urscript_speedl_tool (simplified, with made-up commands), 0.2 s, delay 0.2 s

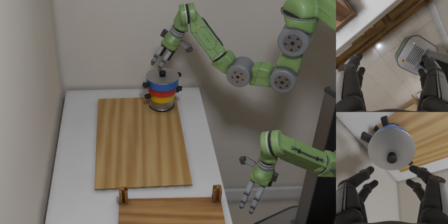R -8 1022 1849, -40 90 16, -38 0 -93, 78, tips 18 -47 147, 18 47 147, -18 42 147, -18 -42 147. L 334 1234 1284, -7 99 12, 54 -6 84, 126, tips 18 74 147, 18 -74 147, -18 -74 147, -18 74 147. Base. Camera 1256, 1 57 82, 100 -2 0

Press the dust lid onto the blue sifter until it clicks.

right: speedl(in_tool([0.004, -0.002, -0.038, 0.00, 0.00, 0.00]), a=5)
right: rq_move(72)
right: set_thumb([0.000, 0.000, 0.000])
right: set_index([0.000, 0.000, 0.000])
right: set_middle([0.000, 0.000, 0.000])
right: set_ring([0.000, 0.000, 0.000])
left: speedl(in_tool([0.000, 0.000, 0.000, 0.00, 0.00, 0.00]), a=5)
left: rq_move(0)
left: set_thumb([0.000, 0.000, 0.000])
left: set_index([0.000, 0.000, 0.000])
left: set_middle([0.000, 0.000, 0.000])
left: set_ring([0.000, 0.000, 0.000])
set_base([0.000, 0.000, 0.00])
